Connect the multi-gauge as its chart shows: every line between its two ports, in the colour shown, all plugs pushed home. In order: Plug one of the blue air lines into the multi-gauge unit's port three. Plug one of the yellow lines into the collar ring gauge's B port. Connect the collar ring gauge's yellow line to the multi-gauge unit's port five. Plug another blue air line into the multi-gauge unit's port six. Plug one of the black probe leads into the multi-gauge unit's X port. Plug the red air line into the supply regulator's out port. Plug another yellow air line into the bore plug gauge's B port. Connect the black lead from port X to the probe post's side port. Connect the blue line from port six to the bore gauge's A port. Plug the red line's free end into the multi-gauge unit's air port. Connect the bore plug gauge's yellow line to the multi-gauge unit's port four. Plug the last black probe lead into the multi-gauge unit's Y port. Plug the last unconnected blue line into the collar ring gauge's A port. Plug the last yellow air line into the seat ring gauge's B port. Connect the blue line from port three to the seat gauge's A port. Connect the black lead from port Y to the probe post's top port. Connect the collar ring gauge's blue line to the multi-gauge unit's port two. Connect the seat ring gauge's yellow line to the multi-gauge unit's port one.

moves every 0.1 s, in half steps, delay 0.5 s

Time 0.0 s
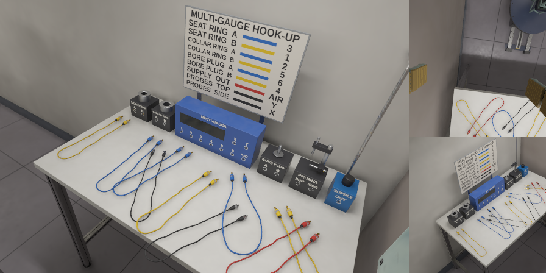C538 R536576255500600500414500552176e440425240

hold
B504500500
B515500500
B529500500
B542500500
B550500500
B554500500
B554500500
B548500500
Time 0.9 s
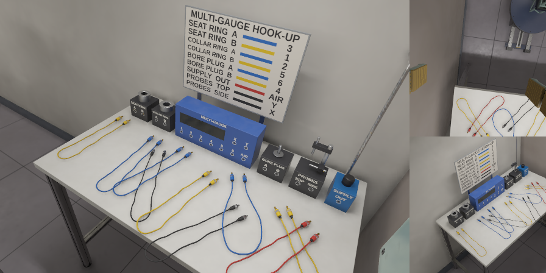C538 R538576258500600501414500552176e441424242

B539500500
B527500500
B513500500
hold
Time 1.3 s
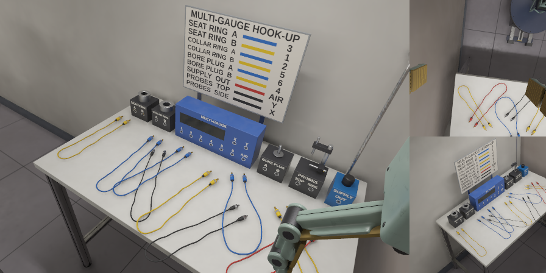C538 R550576278500600500414500552176e452424260

hold
hold
hold
hold
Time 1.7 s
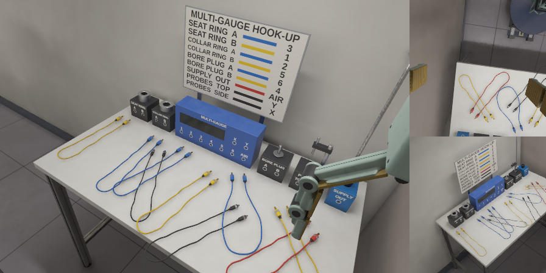C538 R558576291500600499414500552176e461425275

R492508519500500500460
R485518541500502500460
R477528566500502500460
R469534583500502500460
R463538594500502500460
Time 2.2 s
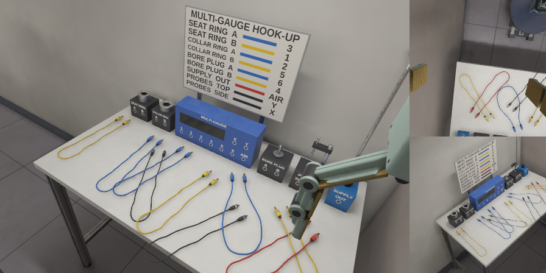C538 R558576291500600500414500552176e461425275

R463540596502502500460
R465540597502502500460
R465538595504504500460
R463538596504504500460
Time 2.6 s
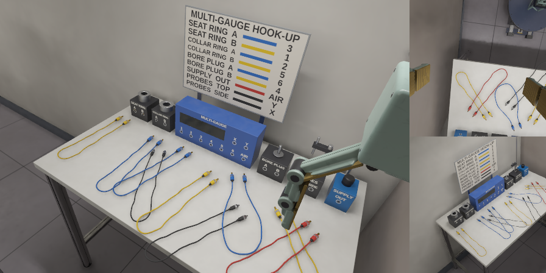C538 R555579299500600500415500553162e462425279

R463540596504502500460
R463540598504502500460
R463540596504502500465
R463540596506502501500
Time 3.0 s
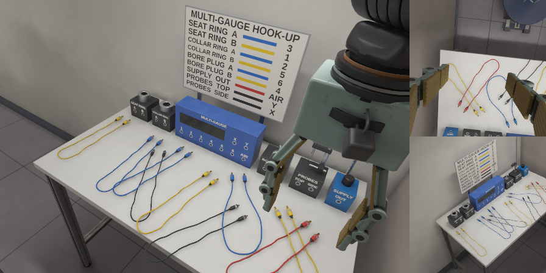C538 R547588320500600498416501554104e463427290

R465540597506504501500
R465540597
R465540599504502500500
R465540597504502500500
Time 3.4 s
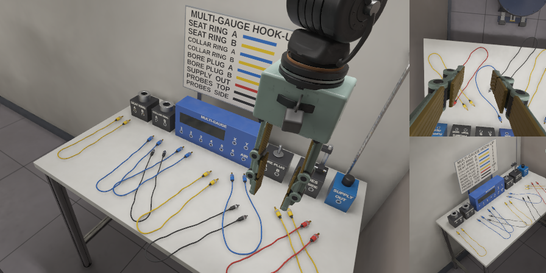C538 R540597341501600498418502557047e464430302

R463540596506504501500
R463540596
R465540597504502500500
R465540597504502502500
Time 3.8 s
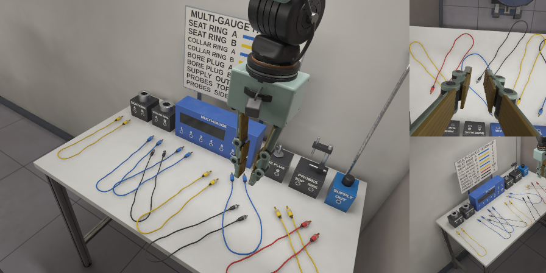C538 R532605362501600498419502559026e466435316

R465540597506504501500
R465540597506504501500
R463540598504502500500
R467540599504502500500
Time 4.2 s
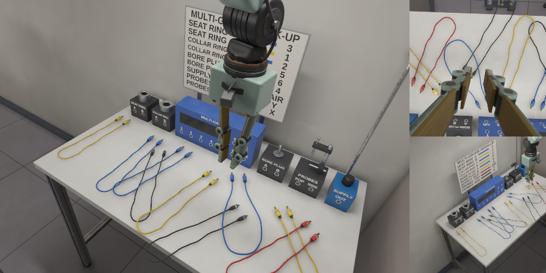C538 R524614383501600498420502560026e466442331

R465540597
R463540596504504500500
R463542596
R465540599506502501500
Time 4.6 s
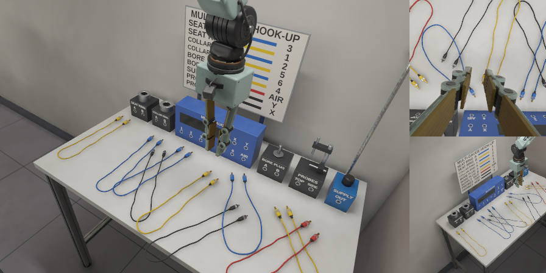C538 R516623404500600498422501563026e465450346

R467540597506502499500
R467540593504504498500
R468538587
R476528570506502501500
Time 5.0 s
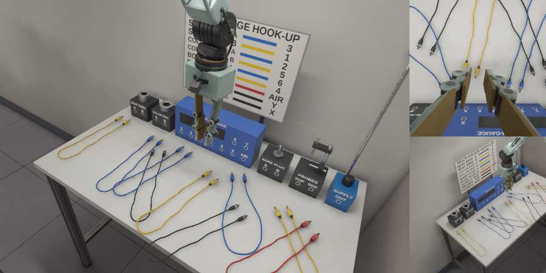C538 R508632425500600498423501564026e463460361

R483518548
R493510523
hold
R502498500
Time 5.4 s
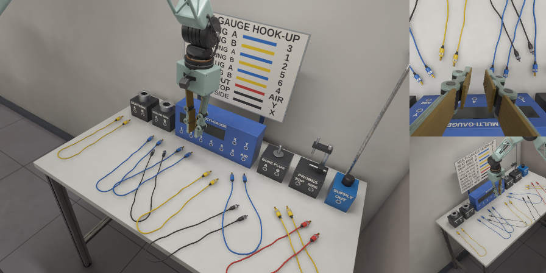C538 R501641446500600498425502566026e459472376

R500498500
R500502500
R500516498
R498536496
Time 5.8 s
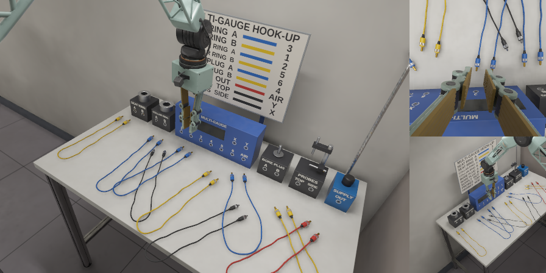C538 R497645457500600498426501567026e457479383

R495562493
R493578489500502500500
R495584489
R495578489
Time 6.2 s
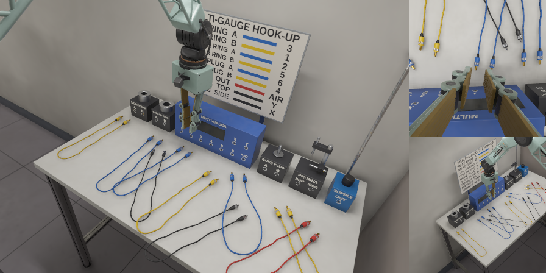C538 R497645457500600500426500567026e457478382

R497568494
R498556498
R500542500
R498532498
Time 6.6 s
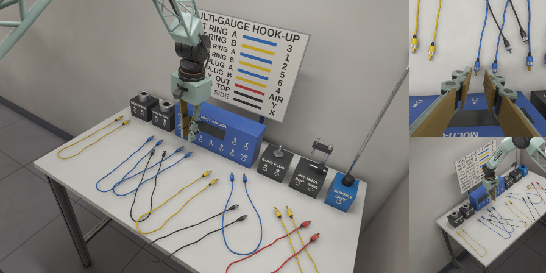C538 R496658456500600500426500567026e460485386

R500522500
R500514500
R500508500
hold
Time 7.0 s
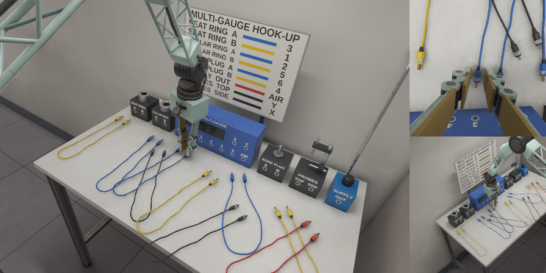C538 R495673454500600499426500567026e462494391

hold
R500500500500500500474
hold
hold
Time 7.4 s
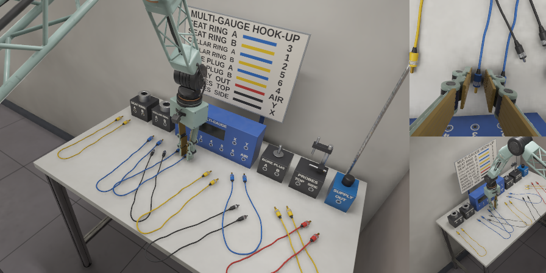C538 R495678454500600500426500567026e463498393

hold
hold
hold
hold
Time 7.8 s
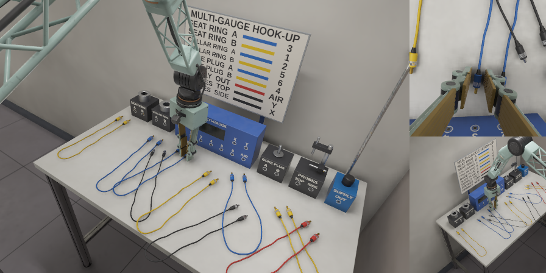C538 R495679454500600500426500567024e463498393

hold
R507482507500494500500
R514464516500488500500
R523460525500482500500
R531472532500480500500
R532488534500482500500
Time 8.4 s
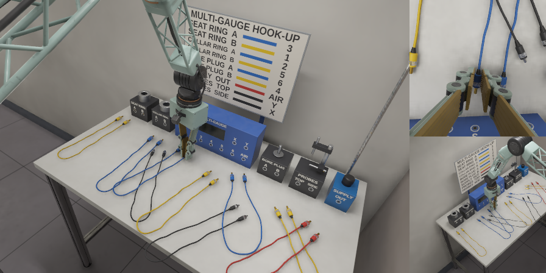C538 R495679454500600500426500567013e463498393

R527500529500486500500
R516506518
R506502505502498498500
hold
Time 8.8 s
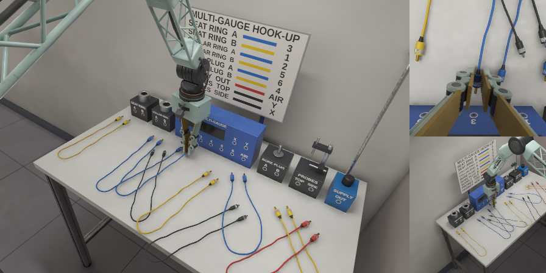C538 R498673457500600500421500561013e463496392

hold
R500500500
hold
hold
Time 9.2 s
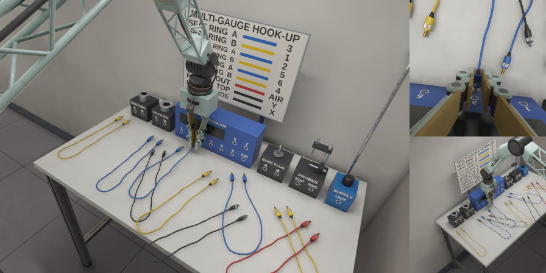C538 R503672463499600499415500552013e466501393

R502500504
R503500510
R507500513
R509500513
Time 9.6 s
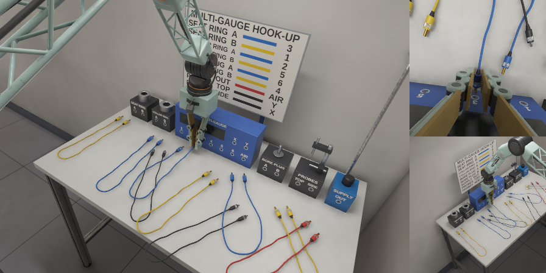C538 R503672463500600500415500552013e466500393

R510500515
R510500517
R512500519
R512500519
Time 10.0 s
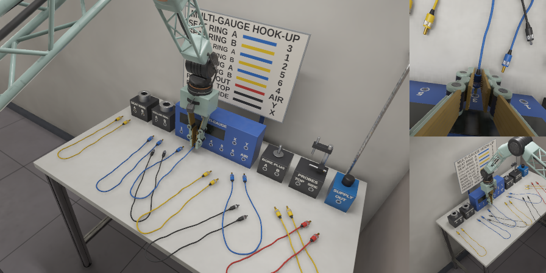C538 R504671464500600500415500552013e466501393

R514500522
R514500522
R507500511
R503500506
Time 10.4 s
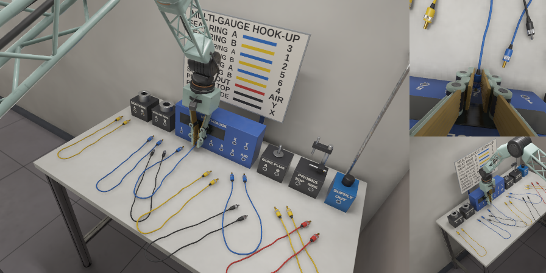C538 R505672467499600498415500552013e466504394

R502498504
R504498504502500498500
hold
hold
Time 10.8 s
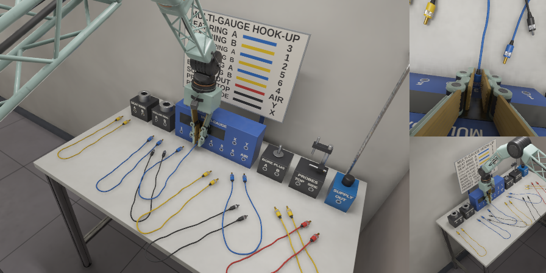C538 R506672468498600497415500552013e467506395

R500500500500500500500
hold
hold
hold
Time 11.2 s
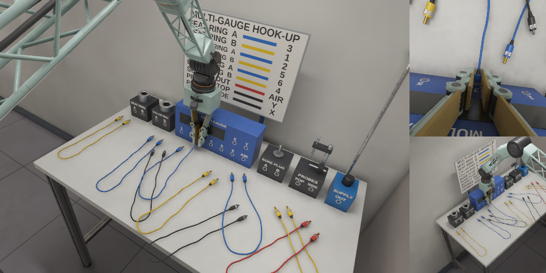C538 R506672468499600499415500552013e467505395

R500500500500500500510
R500500500500500500509
hold
hold
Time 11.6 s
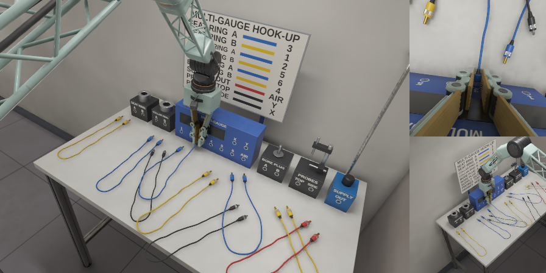C538 R506672468499600499415500552013e467505395

R500498500
R500482498502504498500
R499462492502508498504
R506454462500514500500
R520466432500520500500
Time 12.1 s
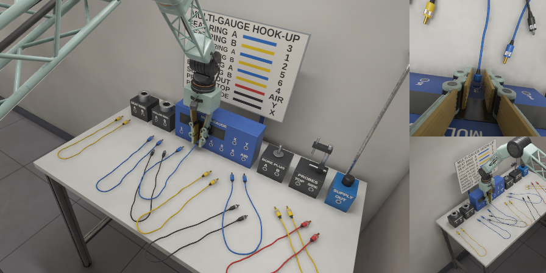C538 R506672468499600499415500552023e467505395

R530482411500522502500
R533492403500520502500
R535500403498520502500
R535500407496520502500
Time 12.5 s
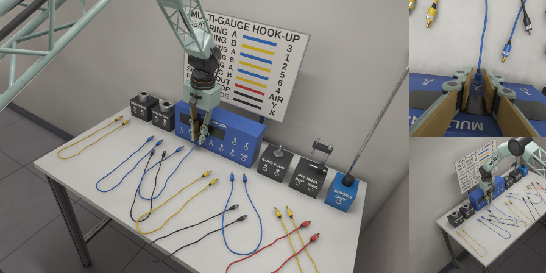C538 R506666466500600500417500556023e466501393

R526500426496516500500
R518500448496510500500
R509500475
hold
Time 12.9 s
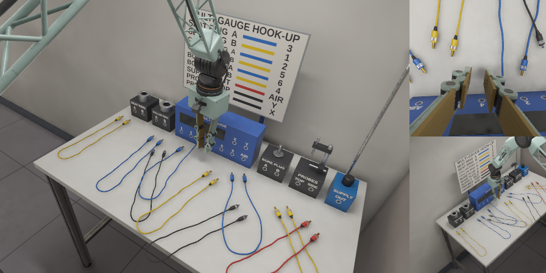C538 R513663447500600502427499568027e470489383

hold
hold
R491514491
R480530484
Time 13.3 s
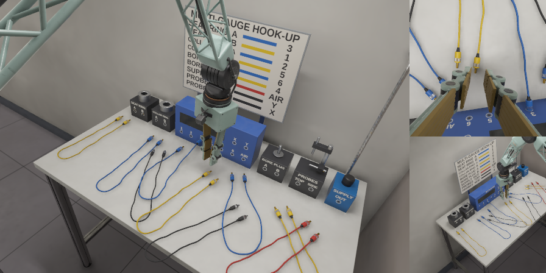C538 R517663432500600501434499575027e476483375

R480546484
R483554486
R491552491
R496540498
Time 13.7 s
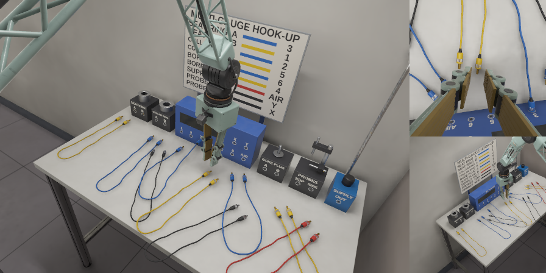C538 R518663432500600500434500575027e476484375

R500526500
R500516502
R500506500
hold
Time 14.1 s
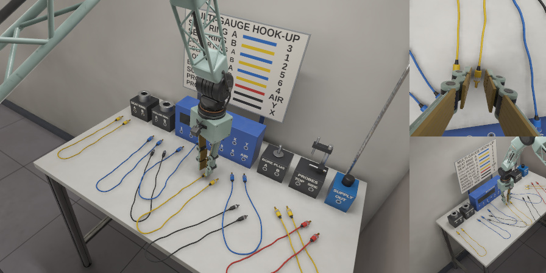C538 R514673429500600500434500575027e477488378

hold
R500500500500500500474
hold
hold
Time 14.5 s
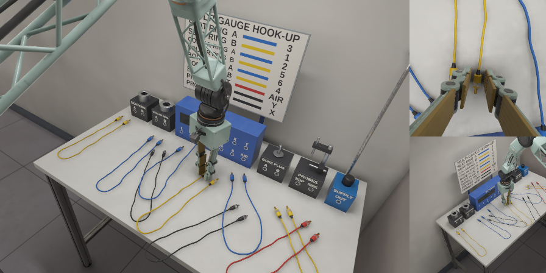C538 R513679429500600500434500575027e478492380

hold
hold
hold
hold
hold
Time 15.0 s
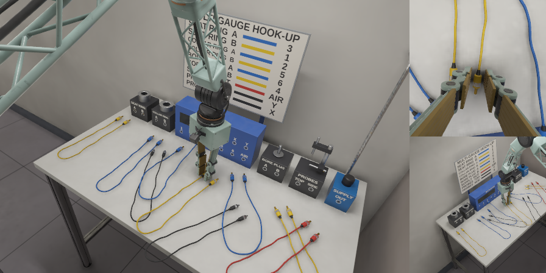C538 R514679429500600500434500575021e478493380

R495480506500498500500
R486458515500494500500
R470438531500492500500
R454438547500490500500
R437458563498488502500
R427482574498488502500
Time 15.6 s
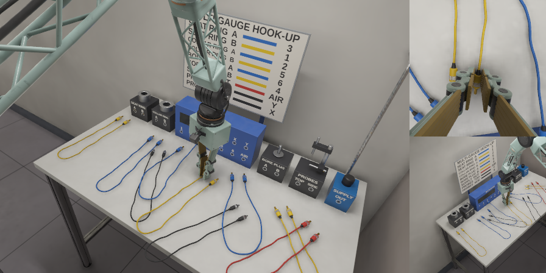C538 R513679429500600500434500575013e478493380

R423500580500490502500
R421502580502490500500
R423502578504488500500
R423500578502488502500
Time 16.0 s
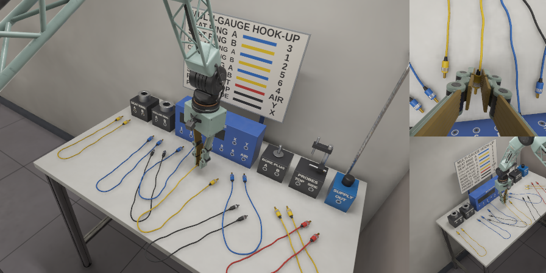C538 R508667435501600501430500571013e471485379

R423500580502490502500
R421502580502490502500
R421502578504490500500
R427502576504490500500
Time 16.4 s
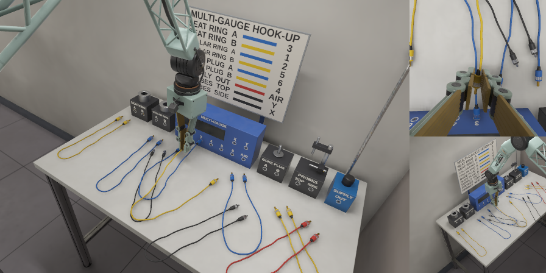C538 R491665452501600499424501565013e458487388

R444512566504490502500
R466522555504492502500
R490528539
R503530525504498500500
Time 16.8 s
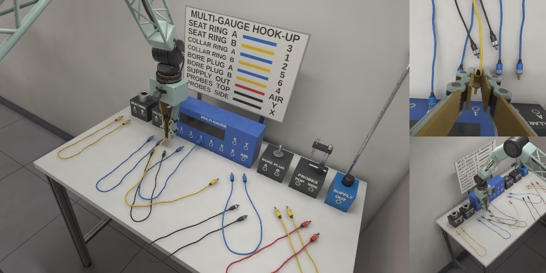C538 R474665469500600498419501559013e446492397

R509520511
hold
R502498498502500500500
hold
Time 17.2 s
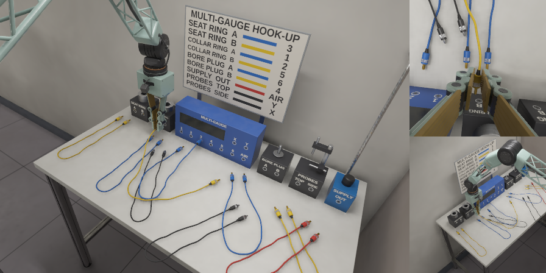C538 R462667484501600498415501553013e437500405

hold
R502500504
R503500508
R507502513
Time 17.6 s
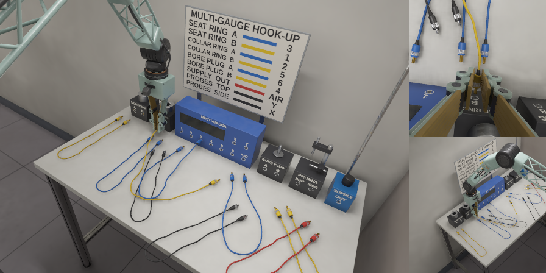C538 R462671487500600500415500552013e438505407

R508500515
R508500515
R510500515504500498500
R510500517
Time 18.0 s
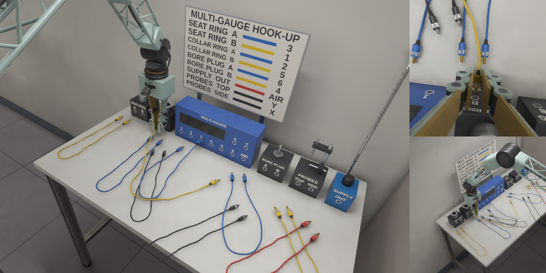C538 R463671488500600500415500552013e438505407

R510500517
R512500521
R513500524
R507500511
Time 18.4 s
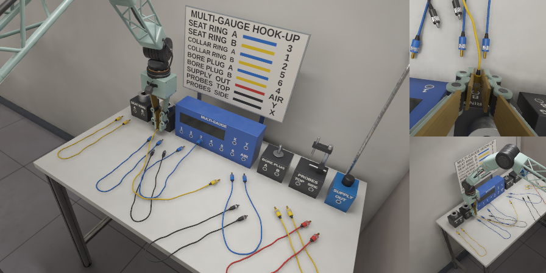C538 R464671490500600499415500552013e439507408

R502500504
hold
hold
R500500500
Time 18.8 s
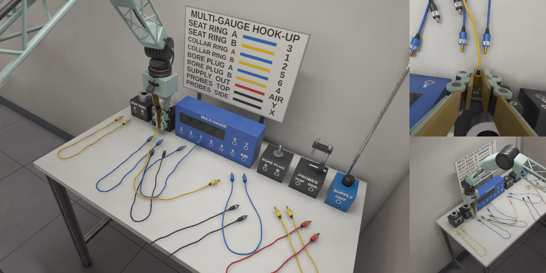C538 R465672492500600500415500552013e440509408

hold
hold
R502500502500500500500
R500500500
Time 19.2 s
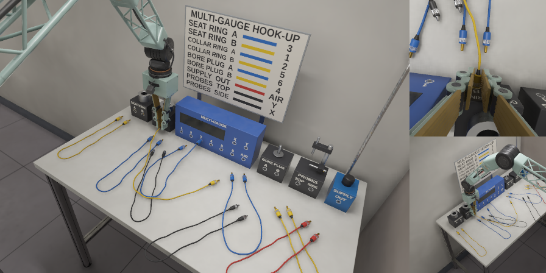C538 R465672492500600501415500552013e440508408

R500500500502500498500
hold
hold
R500500500500500500510
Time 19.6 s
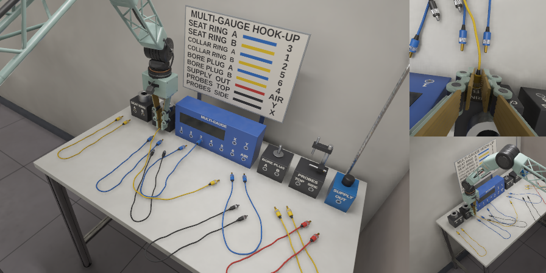C538 R465672492500600501415500552013e440508408

R500500500500500500509
hold
hold
hold
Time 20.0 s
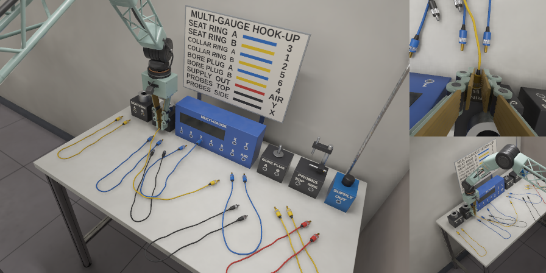C538 R465672492501600502415500552013e439508408

R500488498498502502500
R500468496498506502504
R512458481498510502500
R529460455498514500500
